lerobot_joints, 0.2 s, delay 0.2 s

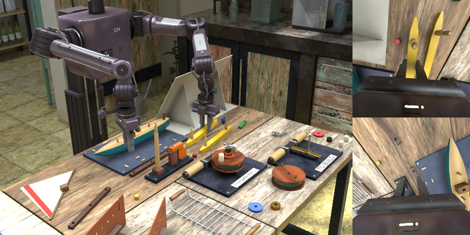R joints 114 43 -128 87 -70 18 63, 542 -294 934, 0 0 -100, -94 35 0, 30. L joints 91 22 -109 73 -72 6 60, 560 135 848, 0 0 -100, 99 15 0, 22. Torso joints 721. Base. Camera 1602 -1200 1677, -61 67 -42, 75 66 -3
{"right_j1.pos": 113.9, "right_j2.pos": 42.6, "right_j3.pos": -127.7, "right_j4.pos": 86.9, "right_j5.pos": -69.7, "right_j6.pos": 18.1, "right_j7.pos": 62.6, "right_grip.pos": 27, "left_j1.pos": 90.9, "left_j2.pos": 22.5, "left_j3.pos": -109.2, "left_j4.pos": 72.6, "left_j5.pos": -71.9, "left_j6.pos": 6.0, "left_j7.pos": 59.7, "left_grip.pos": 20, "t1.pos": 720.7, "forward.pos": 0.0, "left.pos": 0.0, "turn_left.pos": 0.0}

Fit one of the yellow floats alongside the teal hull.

{"right_j1.pos": 113.9, "right_j2.pos": 42.6, "right_j3.pos": -127.7, "right_j4.pos": 86.9, "right_j5.pos": -69.7, "right_j6.pos": 18.2, "right_j7.pos": 62.6, "right_grip.pos": 27, "left_j1.pos": 101.2, "left_j2.pos": 15.9, "left_j3.pos": -112.8, "left_j4.pos": 80.4, "left_j5.pos": -72.1, "left_j6.pos": 13.4, "left_j7.pos": 70.0, "left_grip.pos": 0, "t1.pos": 720.2, "forward.pos": 0.0, "left.pos": 0.0, "turn_left.pos": 0.0}
